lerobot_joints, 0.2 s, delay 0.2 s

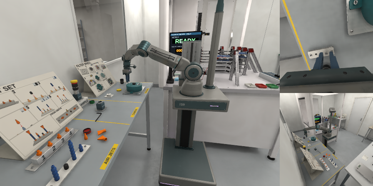R joints 95 63 -49 66 46 70 -45, -246 -575 40, 1 0 -100, 99 -13 1, 18. Torso joints 514. Base. Camera 1064 -143 420, -91 -22 -35, -22 98 -5
{"j1.pos": 94.7, "j2.pos": 62.7, "j3.pos": -49.5, "j4.pos": 65.9, "j5.pos": 46.5, "j6.pos": 70.5, "j7.pos": -45.0, "grip.pos": 17, "t1.pos": 514.2, "forward.pos": 0.0, "left.pos": 0.0, "turn_left.pos": 0.0}

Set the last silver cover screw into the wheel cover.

{"j1.pos": 94.9, "j2.pos": 63.3, "j3.pos": -48.8, "j4.pos": 66.4, "j5.pos": 47.2, "j6.pos": 69.2, "j7.pos": -45.1, "grip.pos": 17, "t1.pos": 514.3, "forward.pos": -0.1, "left.pos": 0.0, "turn_left.pos": 0.0}
